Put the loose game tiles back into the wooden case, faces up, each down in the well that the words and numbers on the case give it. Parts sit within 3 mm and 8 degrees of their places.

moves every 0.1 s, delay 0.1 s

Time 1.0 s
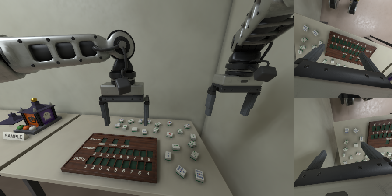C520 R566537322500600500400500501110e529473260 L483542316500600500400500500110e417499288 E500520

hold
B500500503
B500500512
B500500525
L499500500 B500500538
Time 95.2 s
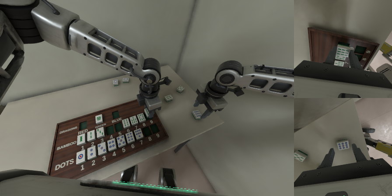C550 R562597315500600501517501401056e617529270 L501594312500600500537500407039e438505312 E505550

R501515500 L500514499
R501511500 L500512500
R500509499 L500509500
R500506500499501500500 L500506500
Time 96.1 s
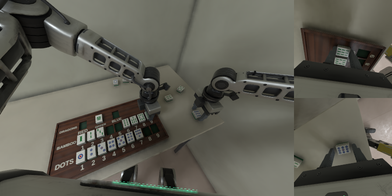C550 R562603315500600500516500401056e616531271 L501600312500600500537500407039e440508313 E505550

hold
hold
hold
hold
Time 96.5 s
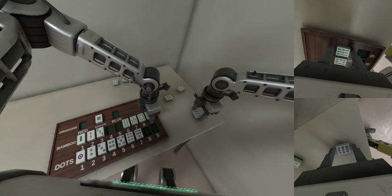C550 R562603315500600500516500401047e616531271 L501600312500600500537500407056e440508313 E505550

hold
hold
R500498500 L500499500500499500500
R500489500500499500500 L500493500500496500500
R500479500500498500500 L500487501500491499500
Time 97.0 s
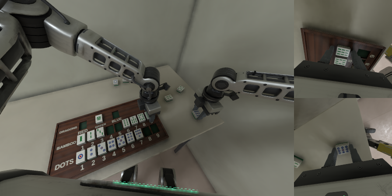C550 R562602315500600500516500401039e617530270 L501600312500600500538500407056e440507312 E505550

R496475498500497500500 L501484504500486499500
R491476497500497500500 L502485508501483499500
R483481494500497500500 L504488516501481499500
R476487492500497500500 L506492523501481499500
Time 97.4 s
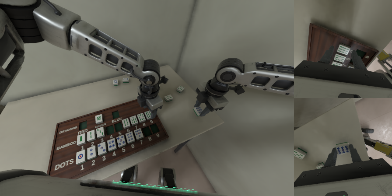C550 R560593314500600500520500402039e617527271 L502594314501600501554500416056e438504312 E505550

R470493490500497499500 L508495529501481499500
R466496489500497500500 L509498532501481499500
R464498488500497500500e482498522 L509499534501480499500
R464500487500497500500e479498522 L509500534501481499500e514506502
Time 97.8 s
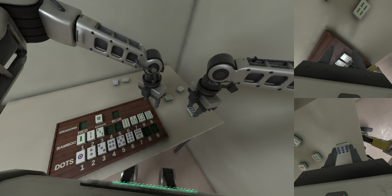C550 R546589309500600500524500403039e609526280 L506592327502600503578500437056e441506312 E505550

R464500487500497500500e477500522 L509500534501481499500e515504501
R464500487500497501500e475501522 L508500534502481500500e517508502
R464500488500497501500 L508500535502481500500e517511502
R465500488500496500500 L509500535502481499500e519510501
